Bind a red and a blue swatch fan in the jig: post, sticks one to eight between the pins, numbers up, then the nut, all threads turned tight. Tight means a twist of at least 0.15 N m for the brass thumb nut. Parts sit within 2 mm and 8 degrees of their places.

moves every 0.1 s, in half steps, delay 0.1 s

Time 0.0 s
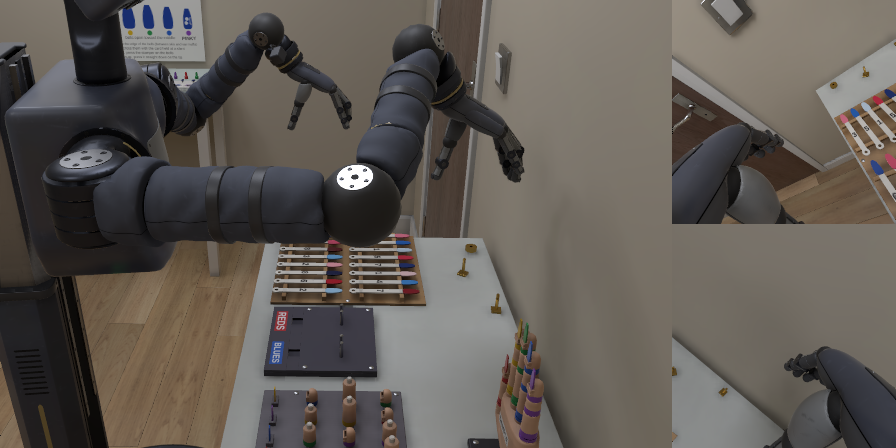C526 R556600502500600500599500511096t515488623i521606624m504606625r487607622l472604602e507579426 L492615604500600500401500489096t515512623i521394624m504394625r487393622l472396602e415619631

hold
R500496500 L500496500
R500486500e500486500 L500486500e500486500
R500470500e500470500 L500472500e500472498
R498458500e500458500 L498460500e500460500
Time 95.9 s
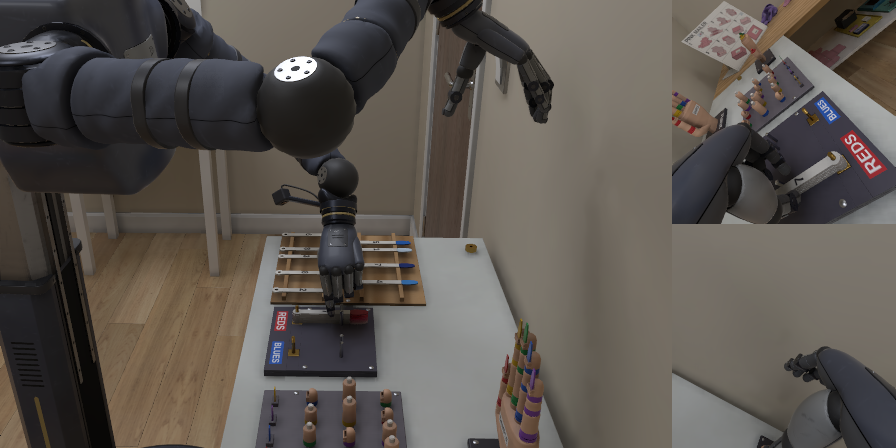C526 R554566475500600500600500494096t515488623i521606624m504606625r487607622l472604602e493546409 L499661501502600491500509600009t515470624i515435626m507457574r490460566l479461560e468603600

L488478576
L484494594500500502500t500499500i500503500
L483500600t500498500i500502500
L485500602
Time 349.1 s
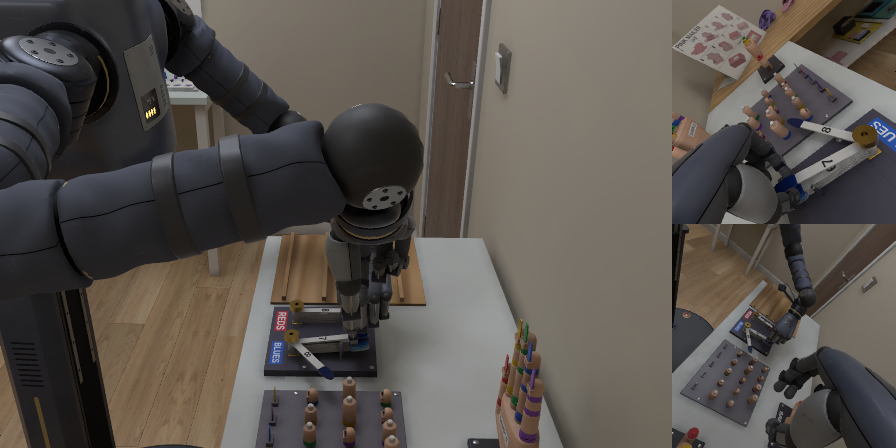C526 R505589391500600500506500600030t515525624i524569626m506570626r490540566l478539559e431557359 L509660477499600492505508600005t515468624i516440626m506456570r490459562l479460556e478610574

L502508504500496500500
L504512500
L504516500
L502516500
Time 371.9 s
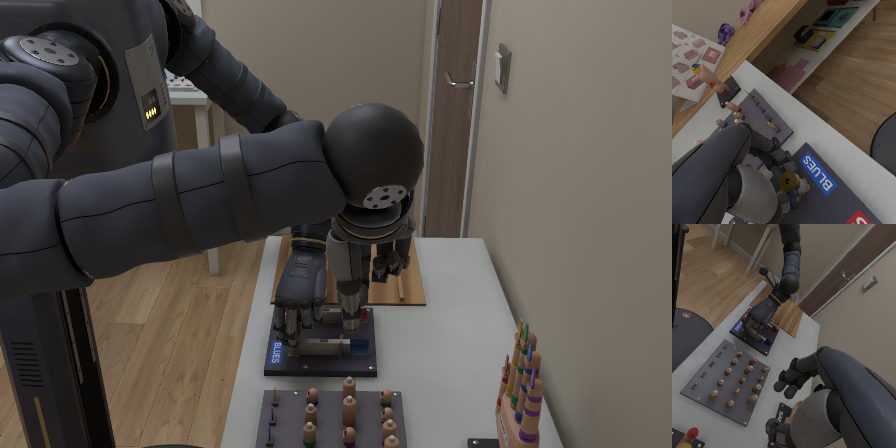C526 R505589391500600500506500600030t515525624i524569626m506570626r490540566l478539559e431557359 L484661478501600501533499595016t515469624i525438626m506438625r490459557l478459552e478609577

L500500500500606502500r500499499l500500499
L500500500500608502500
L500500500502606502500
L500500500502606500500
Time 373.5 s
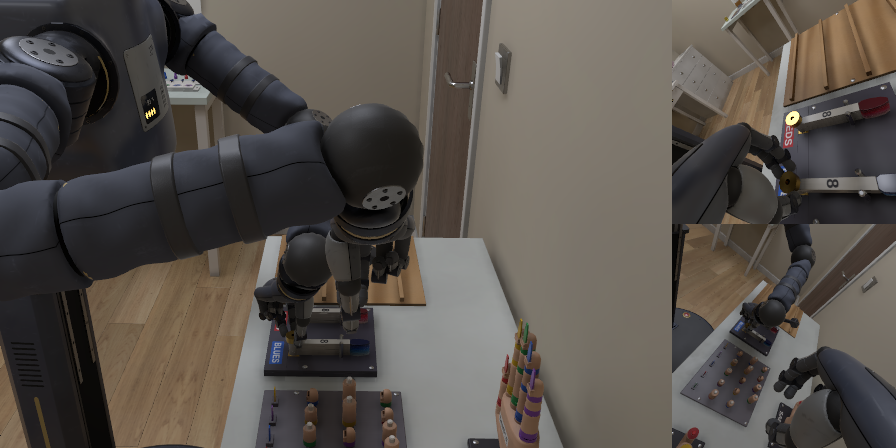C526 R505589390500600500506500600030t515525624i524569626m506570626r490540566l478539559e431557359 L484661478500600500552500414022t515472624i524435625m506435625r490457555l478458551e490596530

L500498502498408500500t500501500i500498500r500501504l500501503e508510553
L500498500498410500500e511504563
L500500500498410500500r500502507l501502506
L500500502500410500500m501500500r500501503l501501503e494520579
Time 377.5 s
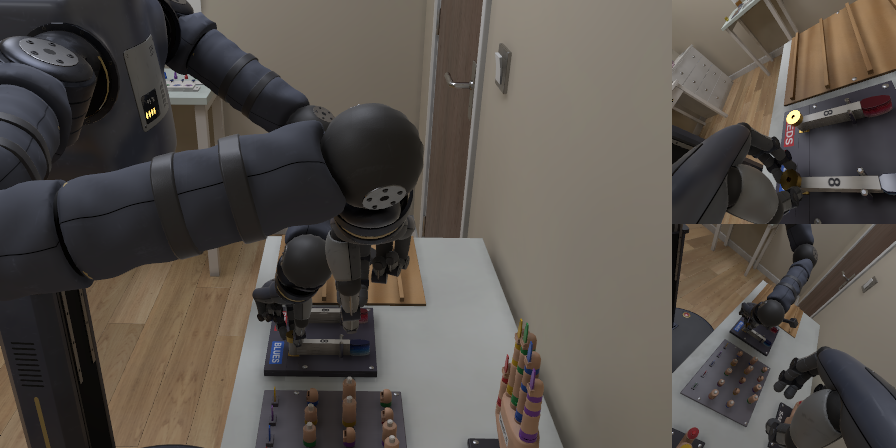C526 R505589391500600500506500600030t515525624i524569626m506570626r490540566l478539559e431557359 L484661478501600500545500411013t518468624i525437626m506442624r490457556l478458551e491593528

hold
hold
Lt498481494i496512496m499508497
Lt500497499i499502499m500502499
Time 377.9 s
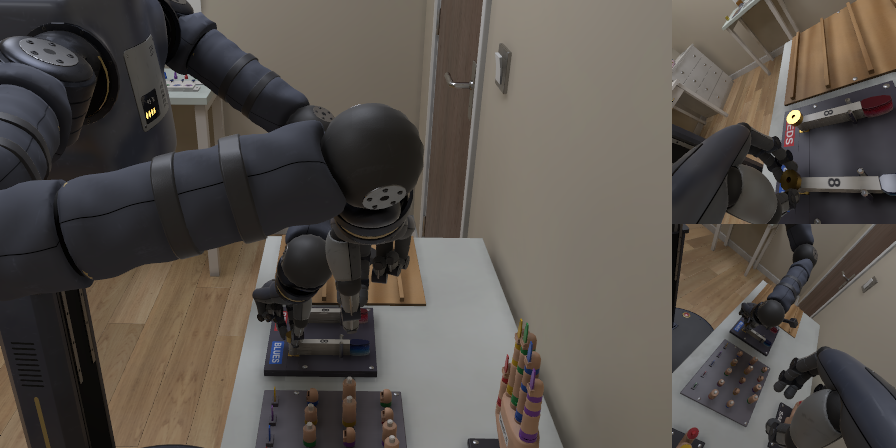C526 R505589391500600500506500600030t515525624i524569626m506570626r490540566l478539559e431557359 L484661478500600500545500411013t514468624i526438626m507441625r490457556l478458551e491594528

Lt501501500i500499500m500499500
Lt501502500i501497500m500497500
L500500500t500502500i500496500m500496500
Lt500505500i500494500m500493500r500501501l500501501
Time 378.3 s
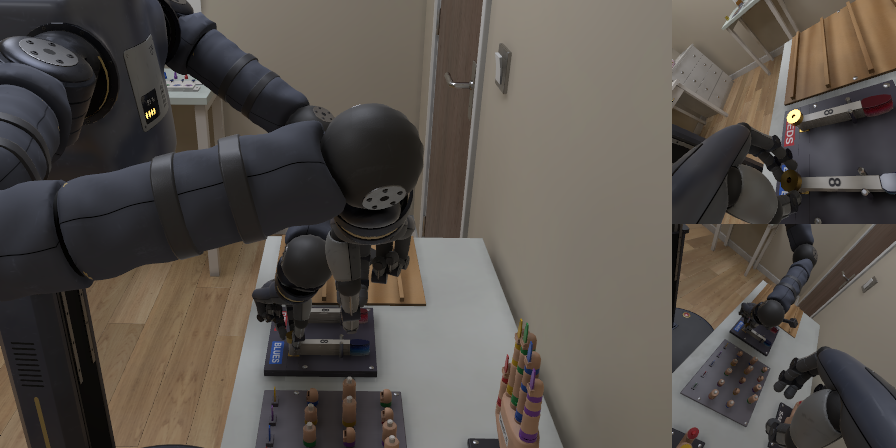C526 R504589390500600500506500600030t515525624i524569626m506570626r490540566l478539559e431557359 L483661478500600500545500411019t515471624i526435626m506439625r490457556l478458551e491594528

Lt500506500i498495500m500492500r500501502
Lt500504500i498497500r500502506l501502505
Lt500501500r500501504l501501504
Ll501501506
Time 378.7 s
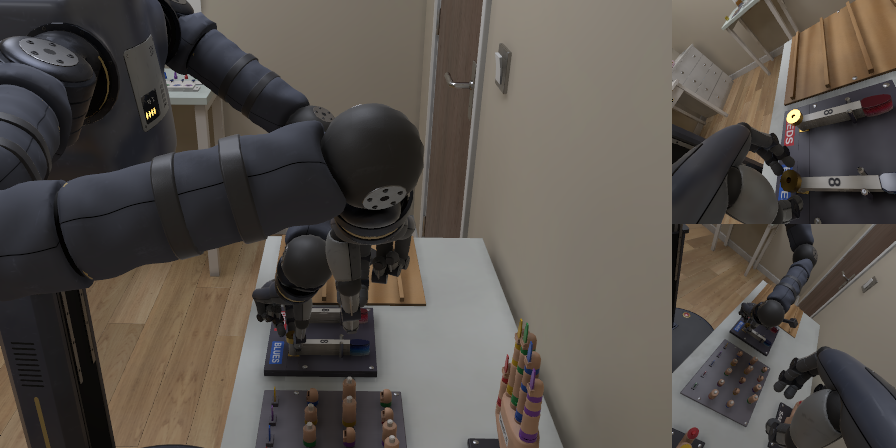C526 R505589390500600500506500600030t515525624i524569626m506570626r490540566l478539559e431557359 L483661478500600500545500411031t515476624i524430626m506431625r490459560l478460554e491594528

Li500501500m500500501r501502503
Lr501502503l500501504
Lr500501503l500500502
hold
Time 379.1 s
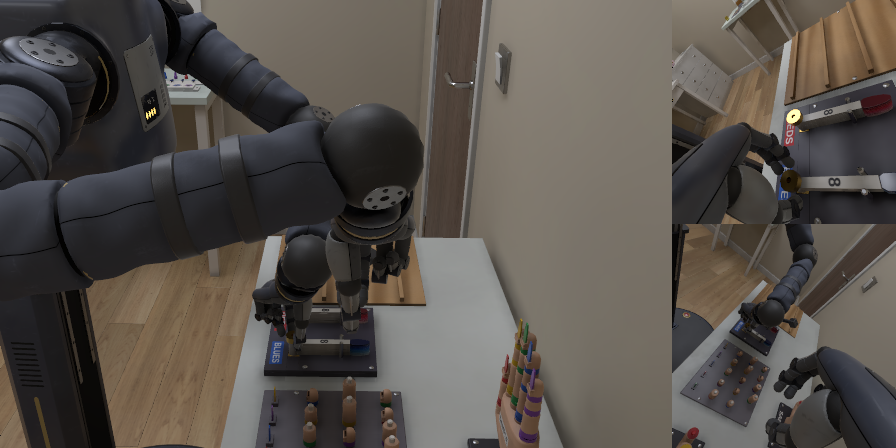C526 R505589390500600500506500600030t515525624i524569626m506570626r490540566l478539559e431557359 L483661478500600500545500411030t515476624i524431626m506430626r491461564l478461559e491594528

Lr500499501
L500500500500484500500t500499500i499502499m500502499r500499502
L500498502498444500500t501495499i499504499m500504499r500499500l501500499
L500498502498410500500t500499500i500501500m500501500r500499501l501500500
L502500504500398502500i500499500r500500501e499524561
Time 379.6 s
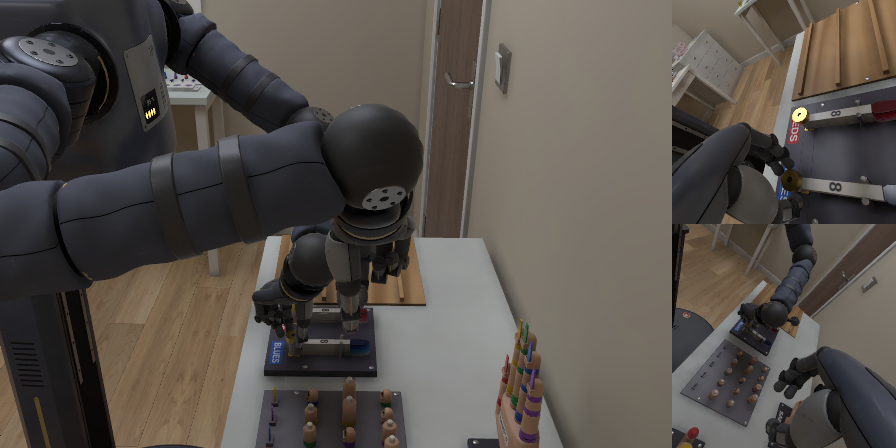C526 R504589390500600500506500600030t515525624i524569626m506570626r490540566l478539559e431557359 L483661478501600500561499421027t515475624i524433625m506432625r490460565l479461559e491595531

L502500504500396502500e508510570
L502498502500396500500i500499500
L500496502500398500500e492522589
L500498502498398500500
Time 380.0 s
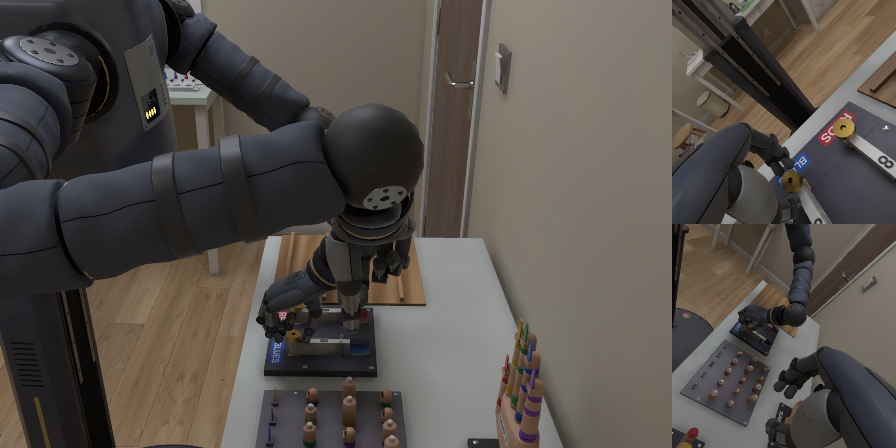C526 R505589390500600500506500600030t515525624i524569626m506570626r490540566l478539559e431557359 L484661478500600500599500488027t513475624i524432625m506432625r490460566l479461559e491599545

L500498502498398500500
L500498504500396500500e456538591
L500498502500396500500
L498500500498398498500
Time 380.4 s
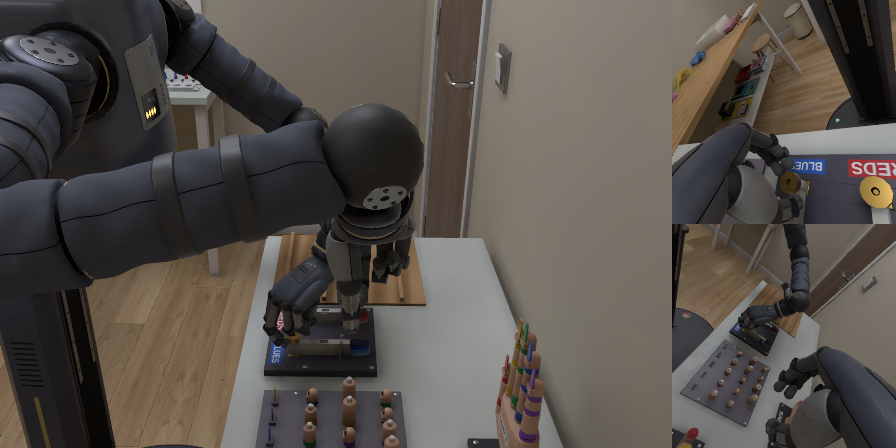C526 R505589391500600500506500600030t515525624i524569626m506570626r490540566l478539559e431557359 L484661478500600500579500562028t515475624i524432625m506432625r490460566l479461559e485606565

L498500500500398498500
L498500500500396500500
L498500500498396500500e414552523
L498500498498398500500
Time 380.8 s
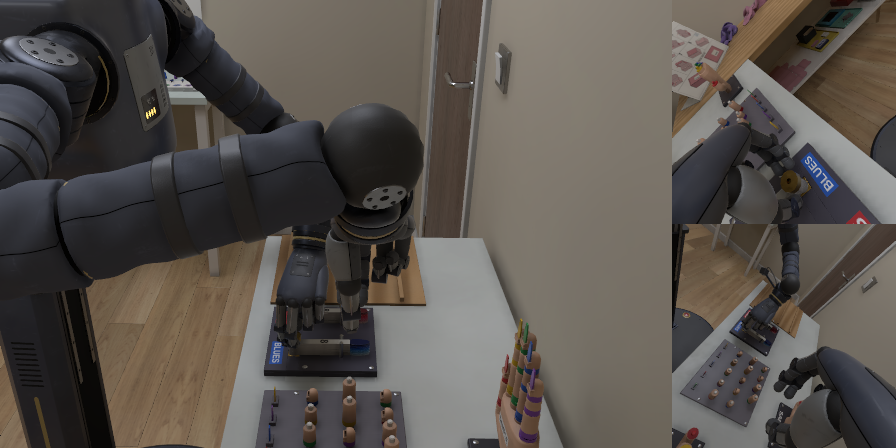C526 R505589391500600500506500600030t515525624i524569626m506570626r490540566l478539559e431557359 L484661479500600500512500599028t515475624i524432625m506432625r490460566l479461559e472613579

L498502498500396500500
L498504498502396498500
L498502500502412498500
L500500500502452500500
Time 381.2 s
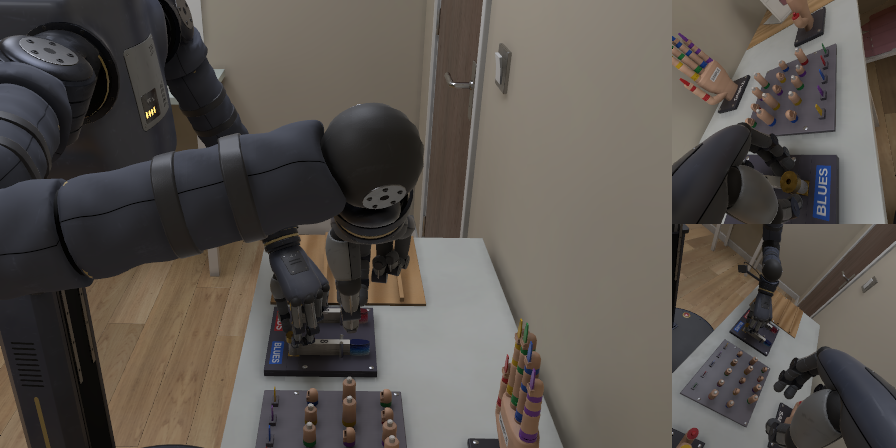C526 R505589391500600500506500600030t515525624i524569626m506570626r490540566l478539559e431557359 L484661478499600499438500578028t515475624i524432625m506432625r490460566l479461559e449627575

L500500500502486500500
L500502500
hold
Lt500499500m500501500
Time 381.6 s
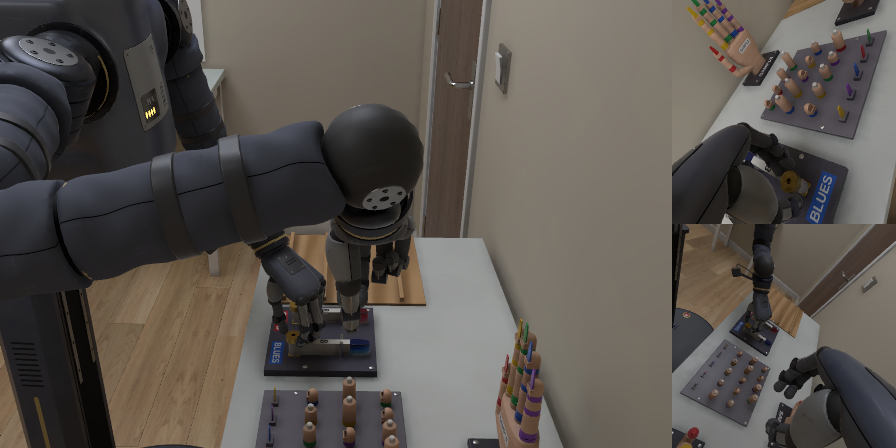C526 R505589391500600500506500600030t515525624i524569626m506570626r490540566l478539559e431557359 L484661479500600499423500563028t515475624i524432625m506432625r490460566l479461559e443630570

L500500498t501493499i500503500m500504499r500500499l500500499
L502502498502500500500t500496500i500504500m500505500r499500500l500501500
Lt500496500i500504500m500505500
Lt500503500i500504500m500504500l500500501
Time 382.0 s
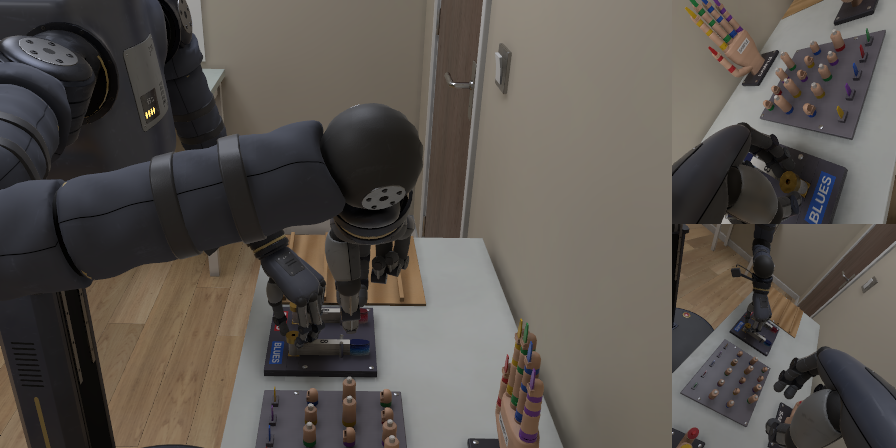C526 R504589390500600500506500600030t515525624i524569626m506570626r490540566l478539559e431557359 L484661478500600500423500563022t515472624i524434625m506435625r490460566l479461559e443630570

Lt500502500i500504500m500505500
Li500504500m500501500r501500500
Li500505500m500499500
Lt500496500i500501500m500503499
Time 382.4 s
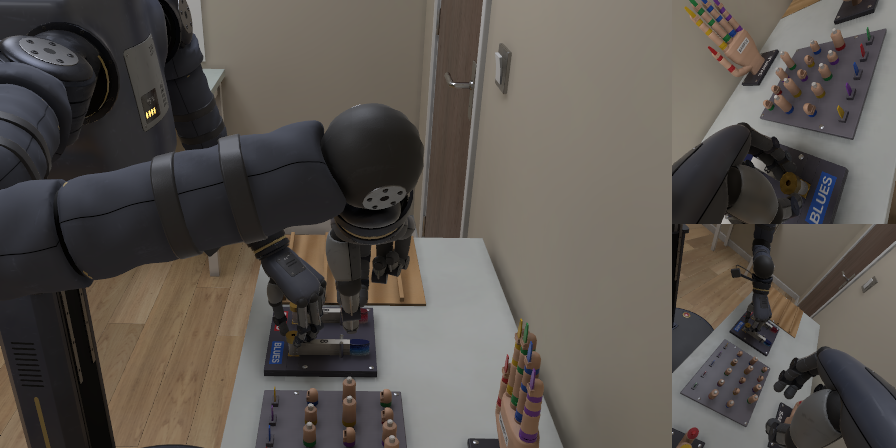C526 R505589390500600500506500600030t515525624i524569626m506570626r490540566l478539559e431557359 L484661478500600500423500563020t515474624i524439625m506439626r490460566l479461560e443630569

Lt501483496i499507498m500509497r500499498l500500498
Lt502478493i498510496m499512495r500500497l501500497
Lt502478493i498511496
L498500500500514500500t502477492i498512495m499512494r500500497l501500497
L500500500500546500500t502478492r500500497
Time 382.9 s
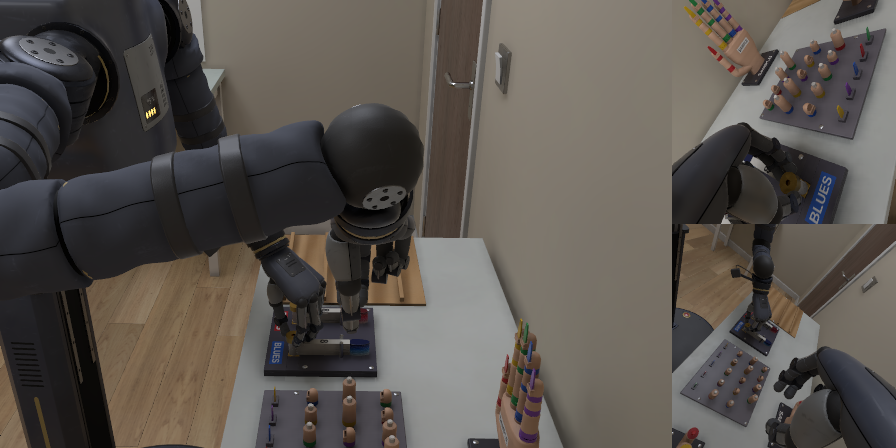C526 R505589391500600500506500600030t515525624i524569626m506570626r490540566l478539559e431557359 L484661478500600500423500563016t515471624i524440625m506440625r491460564l479461557e443630569

L500502500500572500500l500500498
L500502502500580500500m500510496r500500497l500500498
L500500502500582502500t501475491i497515494l500500498
L502500500500582502500t499473489i496517493m500510495r499500497l500499498
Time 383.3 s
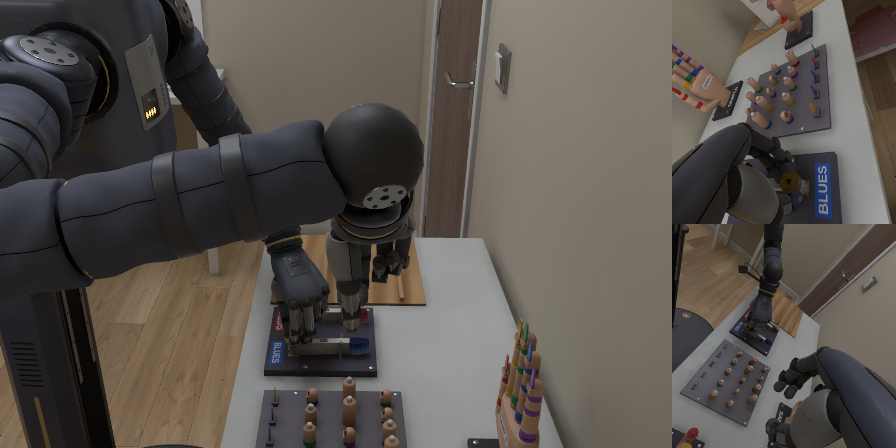C526 R505589391500600500506500600030t515525624i524569626m506570626r490540566l478539559e431557359 L484661478501600501459500591014t518470624i525439625m506443624r491460561l479461555e457623577

L502500498498570502500t497470487i496519492m500511495r499499498l500499498
L500498500498538502500t494470487m500509496
Lt492470487m500507496r500499499l500499498
Lt490471487r500499499
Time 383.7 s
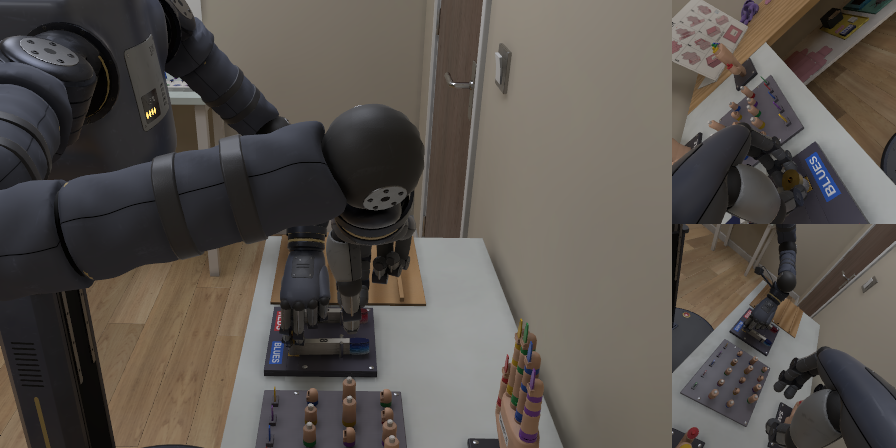C526 R505589390500600500506500600030t515525624i524569626m506570626r490540566l478539559e431557359 L485661478500600500505500600011t524469623i525439625m506446623r490460558l479460552e471614579

hold
Lt489471487m500506497r500499499l500499500
hold
hold
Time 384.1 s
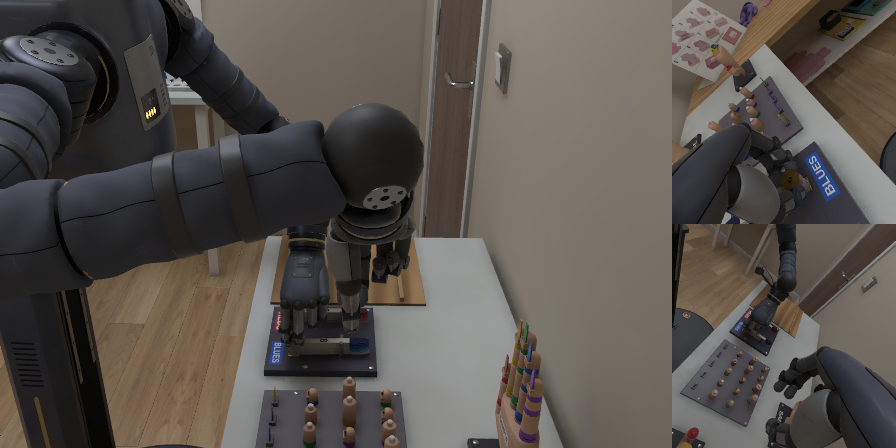C526 R505589391500600500506500600030t515525624i524569626m506570626r490540566l478539559e431557359 L485661478500600500505500600011t523469623i526439625m506446623r490459557l478459551e471614579

Lt493482494i497512496m500504498
Lt499497499i499502499m500501499
Lt500501500i500499500m500499500
Lt500502500i500498500m500498500
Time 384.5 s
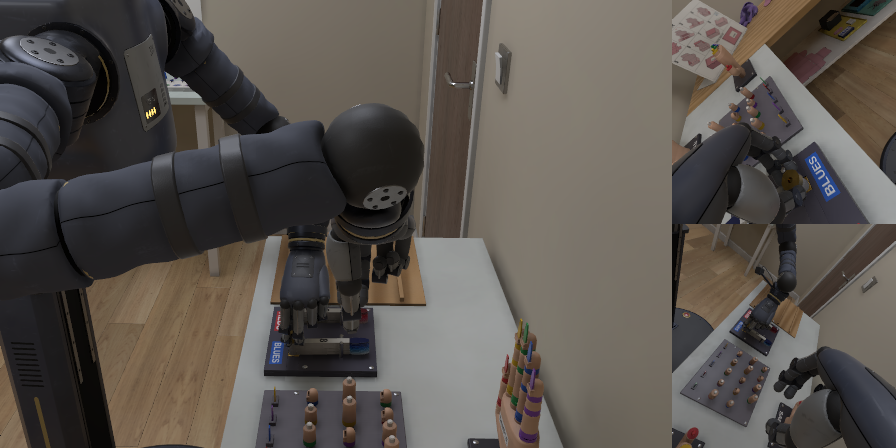C526 R505589391500600500506500600030t515525624i524569626m506570626r490540566l478539559e431557359 L485661478500600500505500600013t523470623i525438625m506445623r490458556l478458551e471614579

Lt499503500i500497500m500496500
Lt498505500i500495500m500490501r500501502l500501501
Lt494506501i499495500m501487502r500503503l501502503
Lt493503501m501486502r500501506l501503504
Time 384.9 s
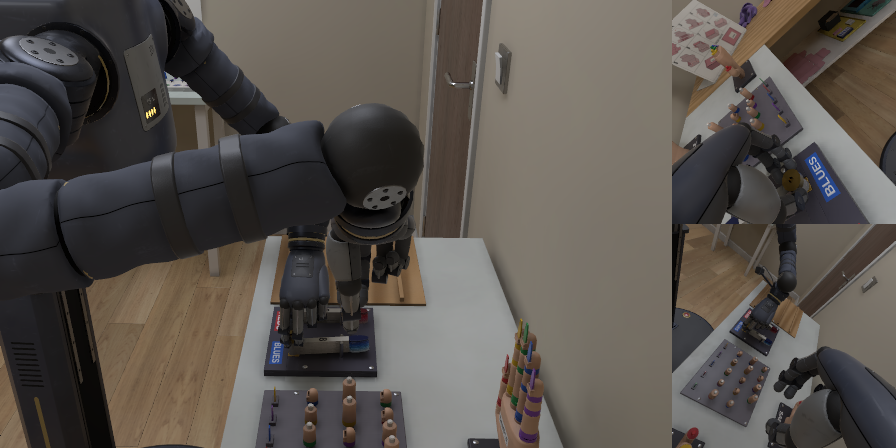C526 R505589391500600500506500600030t515525624i524569626m506570626r490540566l478539559e431557359 L485661478500600500506500600021t523473624i526434625m506441623r490458557l478458551e471614579

Li499499500m501493501l501501505
Lt497499500i499500500m500499500r500500503
Lt498499500m500502500r500500502l500500502
L500500500r500500502l500500502
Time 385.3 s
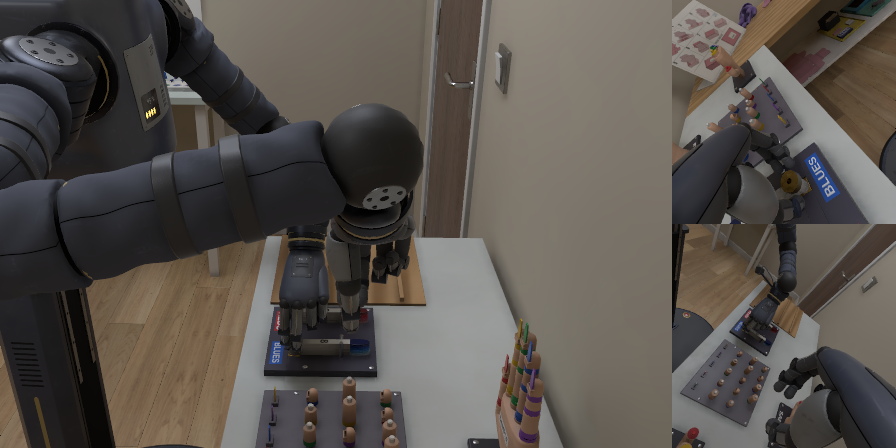C526 R505589391500600500506500600030t515525624i524569626m506570626r490540566l478539559e431557359 L485661478500600500506500600031t516476624i524431626m506429625r490460563l479460557e471614579

Lr500500502
Lr500500502l500500502
Lr500500502
L500500500500486500500t500499500i500501500m500501500
L498500500500450500500
L498498500500420498500
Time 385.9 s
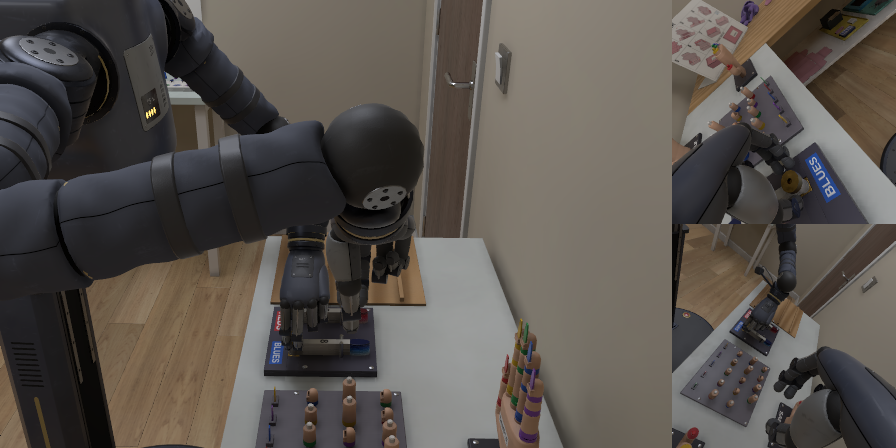C526 R505589390500600500506500600030t515525624i524569626m506570626r490540566l478539559e431557359 L485661478500600500502500600030t515476624i524431626m506431625r490460566l478461559e470615579

L498496500500410498500
L498498500500408498500
L498500500500408498500
L500498500500422498500
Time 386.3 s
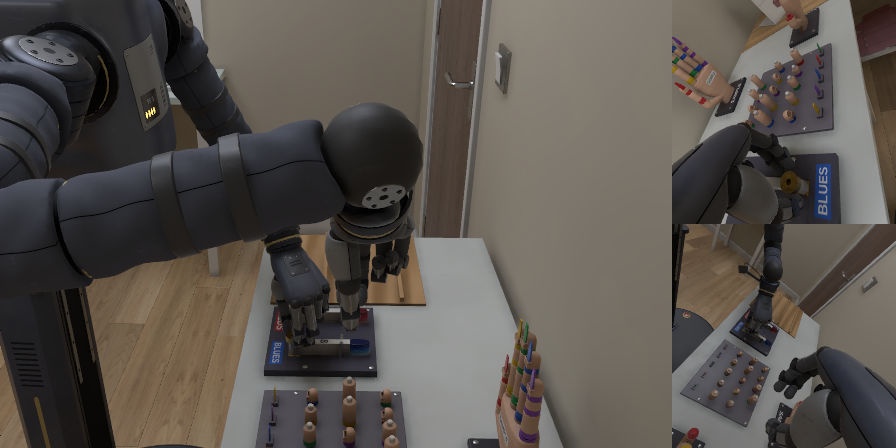C526 R504589391500600500506500600030t515525624i524569626m506570626r490540566l478539559e431557359 L484661478500600500442500581028t515475624i524432626m506431625r490460566l478461560e452626575

L500498500500458498500
hold
L500500502502498500500
hold
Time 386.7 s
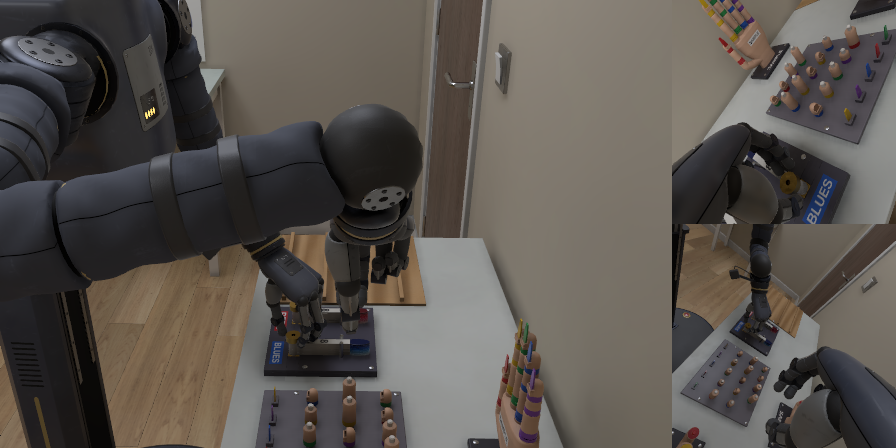C526 R504589390500600500506500600030t515525624i524569626m506570626r490540566l478539559e431557359 L484661478501600500417501556028t515475624i524432626m506431625r490460566l478461560e441631568

hold
Lt500495500i500506500m500505500
hold
Lt500495500i500506500m500505500
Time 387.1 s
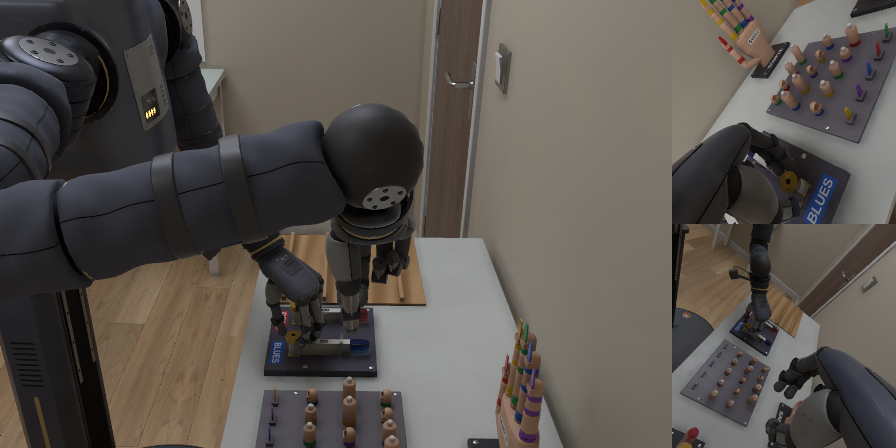C526 R504589390500600500506500600030t515525624i524569626m506570626r490540566l478539559e431557359 L484661478500600500417500555026t515474624i524433626m506432625r490460566l478461560e441631567

Lt499495500i500506500m500505500
L500500500t499500500i500501500m500505500
Lt500489497i499506498m500504498r500500499l501500499
Lt502476491i498511495m499510495r500500497l501500497
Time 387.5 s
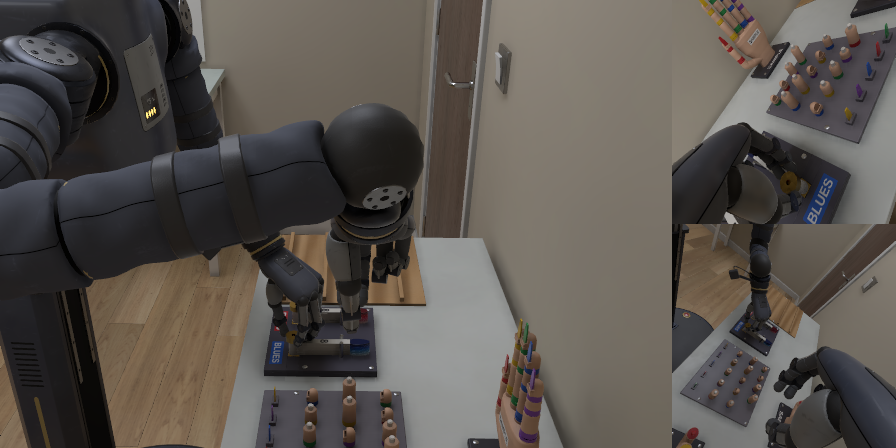C526 R505589391500600500506500600030t515525624i524569626m506570626r490540566l478539559e431557359 L484661478500600500417500555019t515472625i524438626m507437626r490460566l478461560e441631567

Lt503470488i497514495m499512494
L500500500500512500500t503476491i498511496m499510495r500500497
L502500500500546500500t502476491i497513496m500512495r500500497l501500498
L504502500498572500500r500500497l501500498
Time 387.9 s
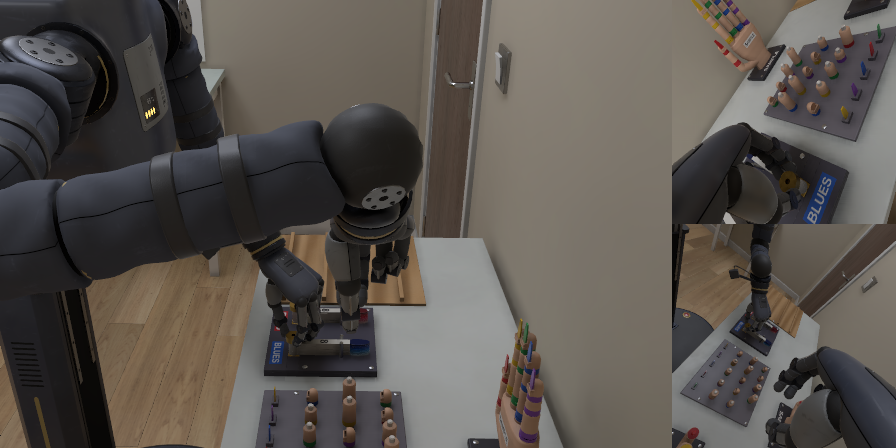C526 R504589390500600500506500600030t515525624i524569626m506570626r490540566l478539559e431557359 L484661478500600501422500562015t517468624i524439625m506438625r490460563l479461557e442631568

L504502502498582502500t500473489i497515494m500513494r500500497l500500498
L502502502500584502500t498469487i498517493r500500497l500500498
L502502500500582500500t495466484i497519492m499512494l500500498
L502500498498570500500r500499498l500499498
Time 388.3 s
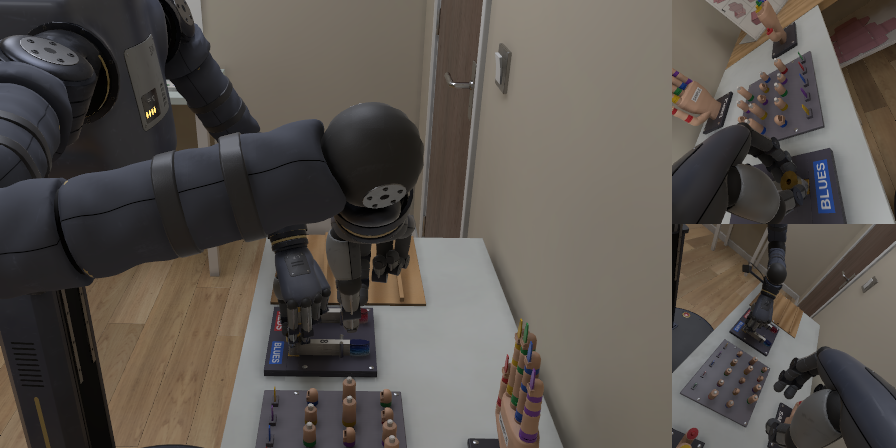C526 R505589391500600500506500600030t515525624i524569626m506570626r490540566l478539559e431557359 L484661478500600501471500596013t524468624i524438625m506442624r491460559l479461554e459622578

L504500500498538500500t491468485m500511495l500499498
Lr499499498
L506500499500502500500t488470486r499499499l500499499
hold
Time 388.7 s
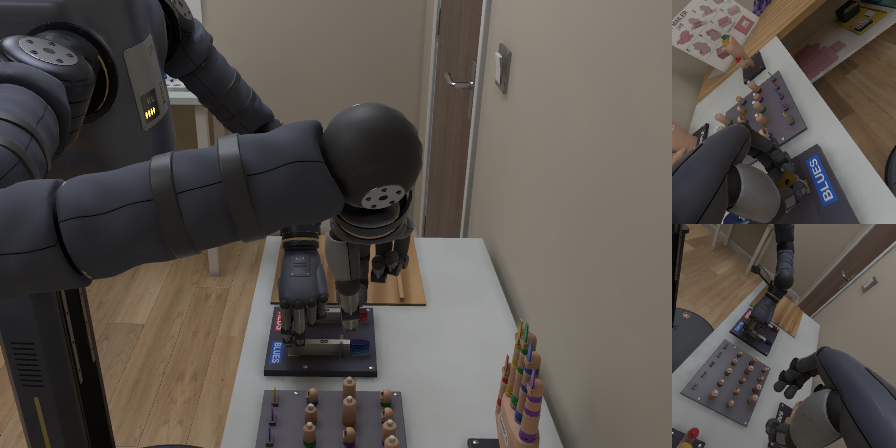C526 R504589391500600500506500600030t515525624i524569626m506570626r490540566l478539559e431557359 L484661478500600500495500600011t526466623i522439625m505441624r490459557l479460552e468616580

Lt486470486r500498499l500499499
hold
Lt484469486
hold
Lt492480493i499511496m501507497
L506500501t498497499i500502500m500501500
Lt500501500i500499500m500499500
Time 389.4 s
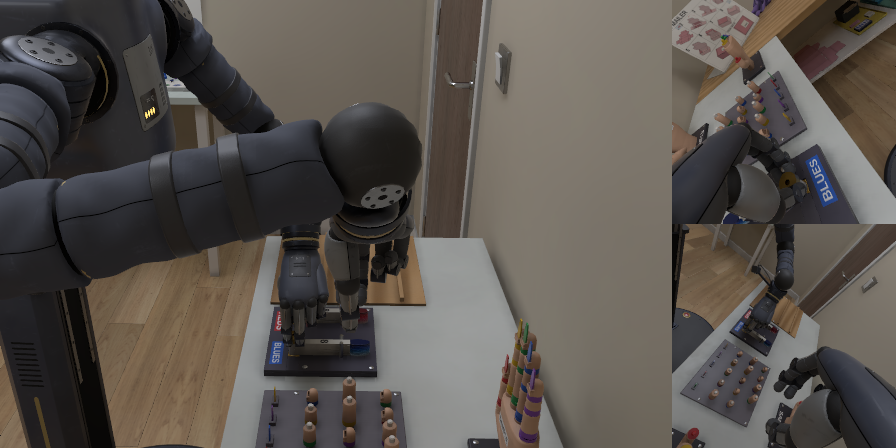C526 R504589391500600500506500600030t515525624i524569626m506570626r490540566l478539559e431557359 L484661478500600500495500600011t525467624i522439625m505441624r490457556l478458551e468616580

Lt499502500i499498500m500497500
Lt499503500i499497500m500496500
Lt497506500i499494500m500493500r500501501l500501501
L502500500t492507500i501494499m501493500r500500503
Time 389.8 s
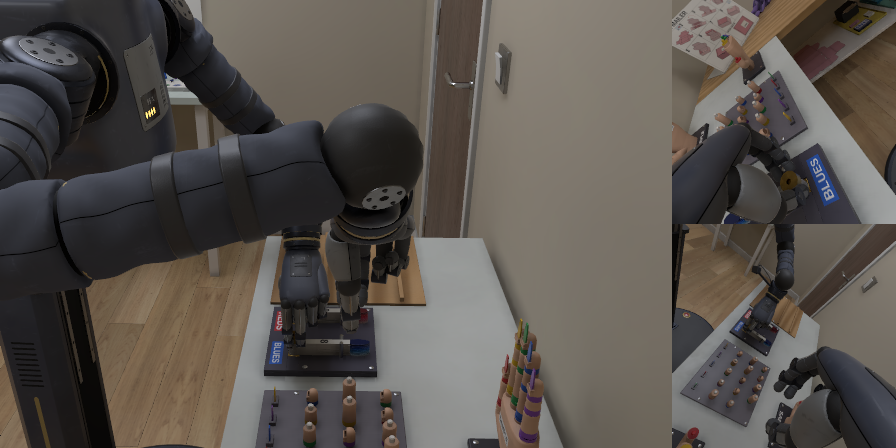C526 R504589391500600500506500600030t515525624i524569626m506570626r490540566l478539559e431557359 L485661478500600500496500600018t527470624i522435626m505438624r490457556l478458551e468616580

Lt491505500i501496499m501495501r500501504l500502505
Lt493502500i501499500r500502507l501501504
Lt496500500m501499501l501502504
Lr500501505l501500504
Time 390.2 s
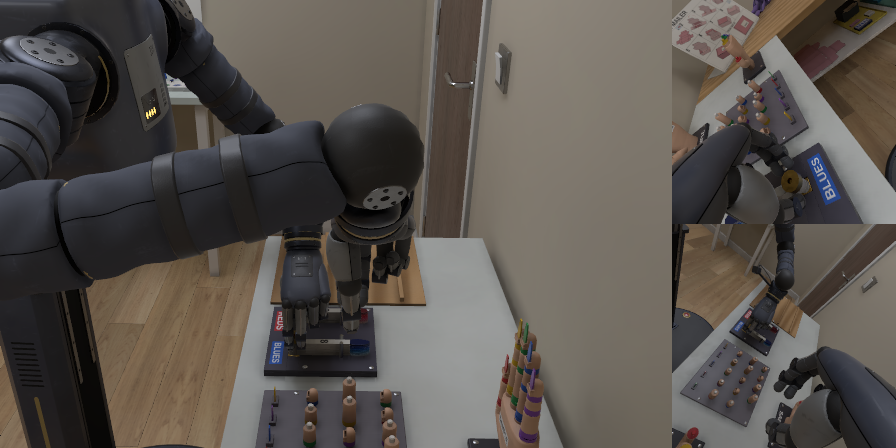C526 R505589391500600500506500600030t515525624i524569626m506570626r490540566l478539559e431557359 L485661478500600500496500600030t518476624i523430625m506431625r490459561l478461555e468616580

Lr500500502l500500504
Lt499500500r500500502
hold
hold
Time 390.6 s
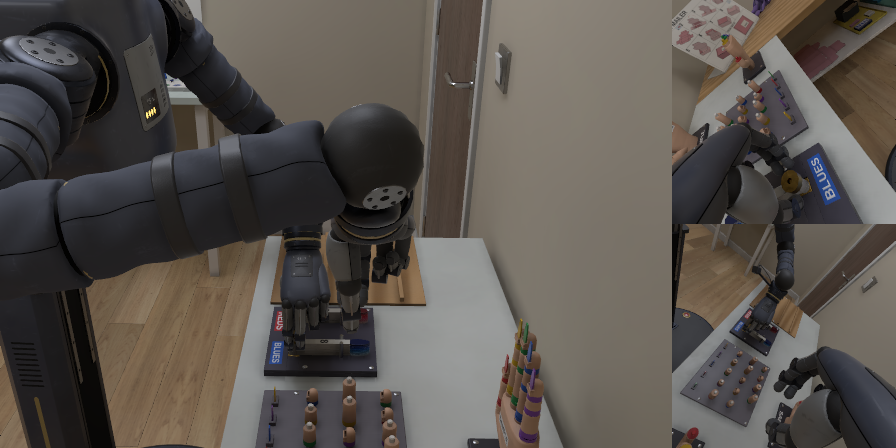C526 R505589391500600500506500600030t515525624i524569626m506570626r490540566l478539559e431557359 L485661478500600500496500600030t516476624i523430625m506431625r490460566l478461559e468616580

L498500500500462502500t500499500i500501500m500501500
L498498500500424502500t500494499i500504499m500503499r500500499l501500499
L496498500500410500500t500498500i500502500m500501500r500499500l501500500
L498498500502408498500t500493499i500504499m500504499r500499498l500500499
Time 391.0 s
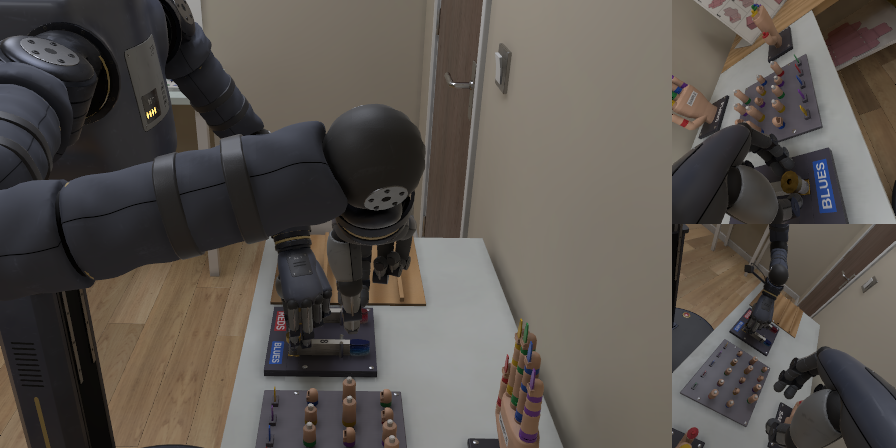C526 R505589391500600500506500600030t515525624i524569626m506570626r490540566l478539559e431557359 L485661478499600500460500592025t515473624i523433625m506433625r490460566l479461559e461620579

L498498500502408498500t500502501i501499501m500499501r500500501l500500501
L498498498500414498500e420538434
L498498498500444498500t500504501r500500501
Lt500502500i500499500m500499500
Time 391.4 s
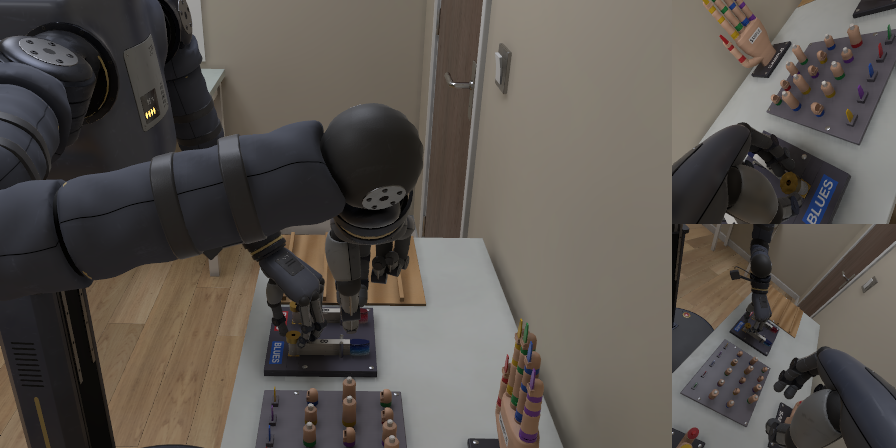C526 R504589390500600500506500600030t515525624i524569626m506570626r490540566l478539559e431557359 L484661478500600500413500550026t515474624i524432626m506433626r490460566l479461560e442631568

L500502502
L500500502500500500500
L500500500t500499500i500502500m500501500
L500500500t500498500i500501500
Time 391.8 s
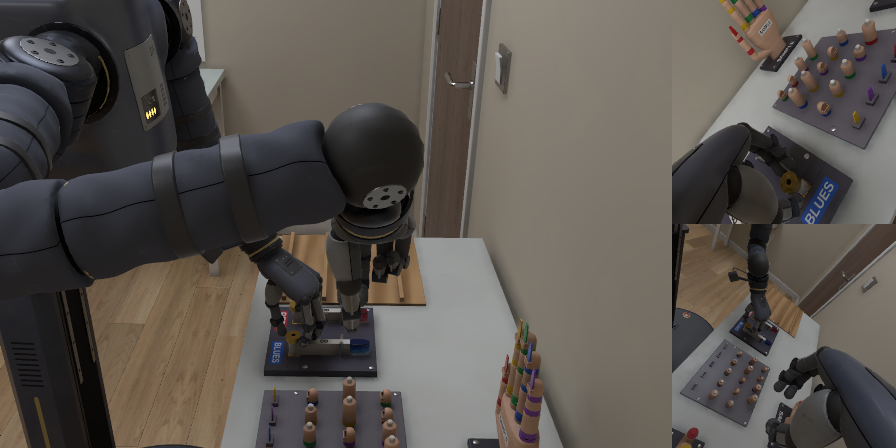C526 R505589391500600500506500600030t515525624i524569626m506570626r490540566l478539559e431557359 L484661478500600500411500546028t515475624i524432626m506432625r490460566l479461560e440632565

Lt500496500i500505500m500505500
L500500502t500495500i500506500m500505500
Li500507500m500506500
Lt500501500m500506500
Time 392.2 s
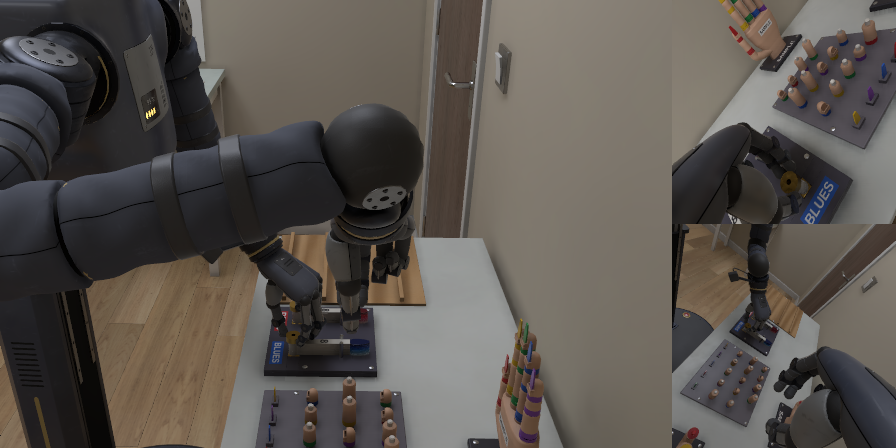C526 R505589390500600500506500600030t515525624i524569626m506570626r490540566l478539559e431557359 L484661478500600500411500546020t515472624i524437626m506437626r490460566l479461560e440632565

Lt500501500i499501499m500506500
Lt500492498i499506498m500503498l500500499
Lt502477493i498512496m499507495r500500497l500500497
Lt503467487i497517494m499512493
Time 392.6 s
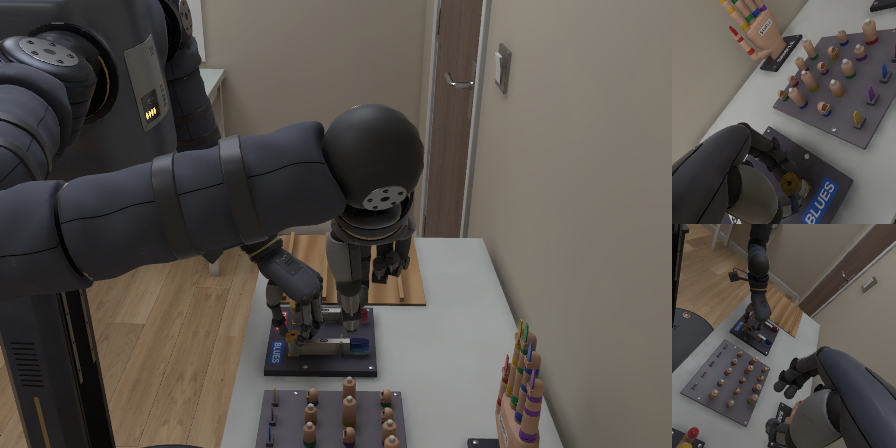C526 R505589390500600500506500600030t515525624i524569626m506570626r490540566l478539559e431557359 L484661478500600500411500546017t515472624i524438626m507440626r490460566l479461559e440632565

L500500500500506500500t503475491i497514495m499510495r500500497l501500497
L502500500500534500500i497515495r500500497l501499497
L502502502500566500500t503476491m500511495
L502502502500580500500t502474490i497517494m500511495r500500497l500500498
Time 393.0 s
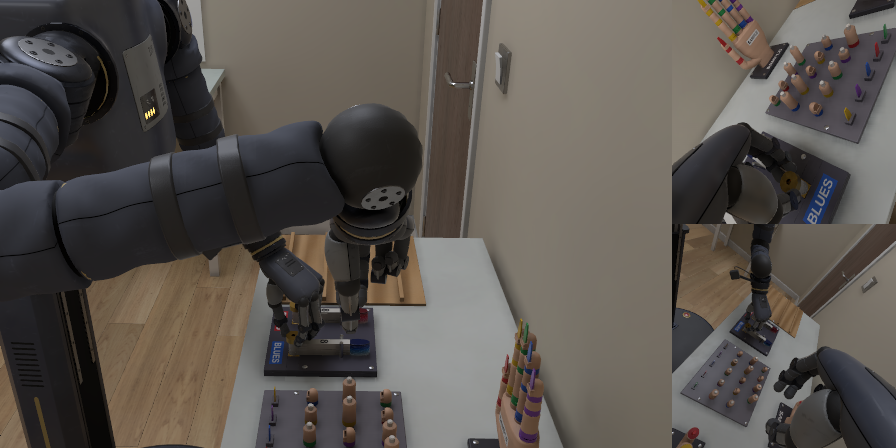C526 R504589390500600500506500600030t515525624i524569626m506570626r490540566l478539559e431557359 L484661478500600500421500562014t517469624i524438626m505441624r490460562l479460555e442631568

L502502502500582502500t499471488i497519493m500512495r500500497l500500498
L502502500500584502500t496468486i497521492m500511495l500500498
L500500498498578500500t493468486r500499497l500499498
L500498500498548500500t490469486i496522491l500499498
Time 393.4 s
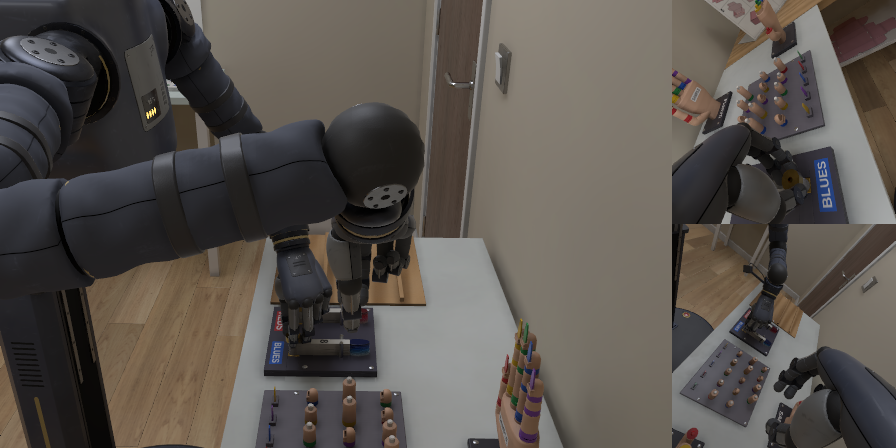C526 R505589391500600500506500600030t515525624i524569626m506570626r490540566l478539559e431557359 L485661479500600501472499596011t525468623i525438626m506445623r491460559l479460553e460621579

Lt489469486
Lt487469486m500508496r499499499l500499499
hold
Lt486469486i492520492r499499499
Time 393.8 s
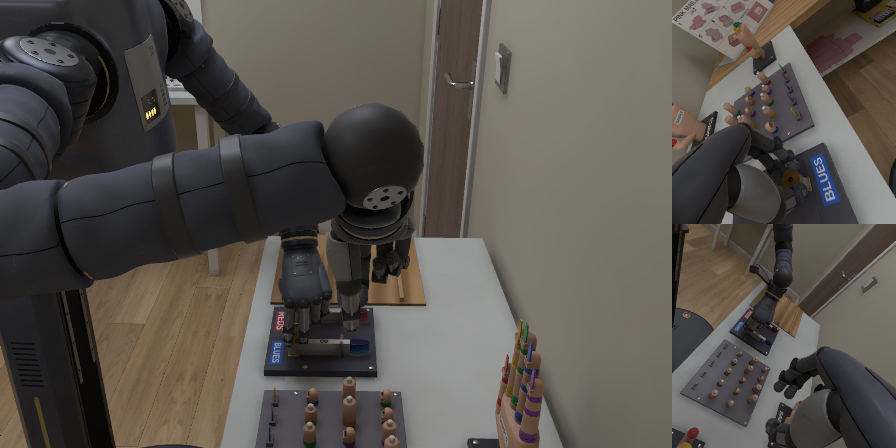C526 R505589391500600500506500600030t515525624i524569626m506570626r490540566l478539559e431557359 L485661479500600500484500599011t525468624i528439626m506445624r490458557l478459551e466617580

L498500498
Lt485468485r500499499
Li496522491m500508496
Lt491475490i498517494m500506497
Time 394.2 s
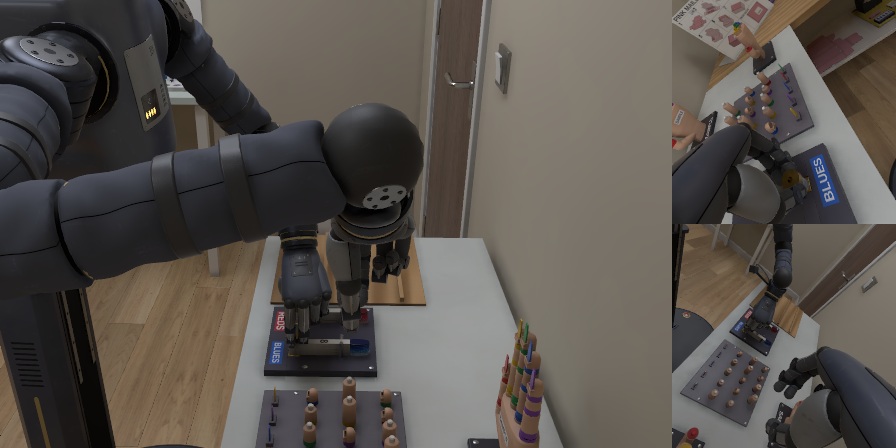C526 R505589391500600500506500600030t515525624i524569626m506570626r490540566l478539559e431557359 L485661479500600500484500599012t524468624i524437626m505445624r490457556l478458551e466617580

Lt495492498i499506498m500502499
Lt500501500i499499500m500499500r500501500
Lt500502500i499498500m500498500
Lt499503500i499497500m501496500
Lt499504500i500496500m500495501
Lt494508500i500494499m501487501r500501502l500502504
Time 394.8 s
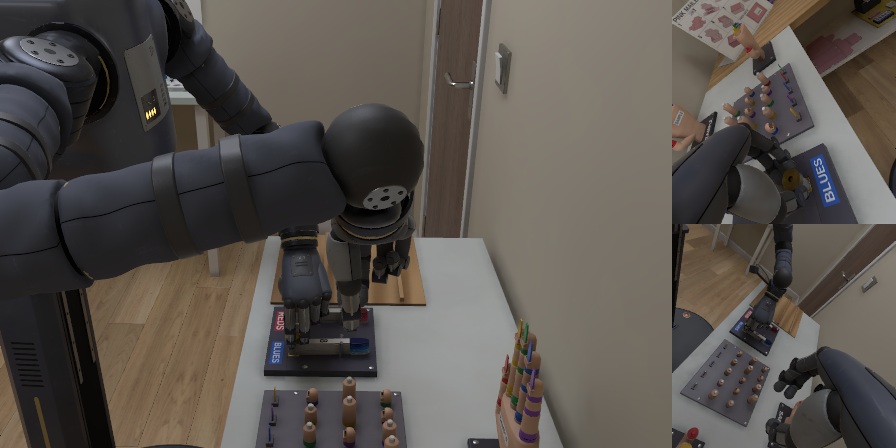C526 R505589391500600500506500600030t515525624i524569626m506570626r490540566l478539559e431557359 L485661478500600500485500599017t526471624i524434627m505443624r490458556l478458551e466617580

Lt492506500i500496499m501487501r500501506l500501503
Lt492502500i500499499m501492500r500501505l501502506
Lm500498501l501501504
Lr500500502l500500503
